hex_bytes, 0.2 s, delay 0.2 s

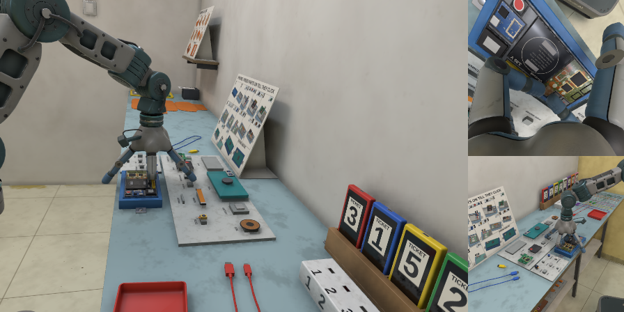R -189 370 825, 1 100 0, -27 0 96, 10, tips 0 -15 127, 114 0 147, 0 14 126, -115 0 146. Camera 389, 3 31 95, 99 -11 0

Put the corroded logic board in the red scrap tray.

800800800800800800FD68008387FB8008008008007C47FE80E80080D
